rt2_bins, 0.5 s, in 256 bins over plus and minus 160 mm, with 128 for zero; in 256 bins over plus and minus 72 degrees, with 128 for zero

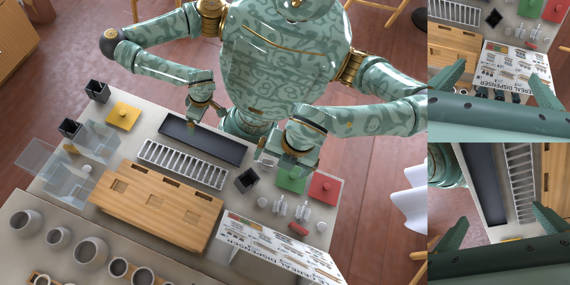R 315 -168 255, 0 0 -100, 100 -1 0, 110. L 462 112 468, 0 0 -100, 0 100 0, 110. Base. Camera 792 16 1153, -42 -10 -90, -38 92 7

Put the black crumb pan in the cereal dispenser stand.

0 128 128 68 128 128 128 179 128 128 128 128 128 128 0 128 128 128
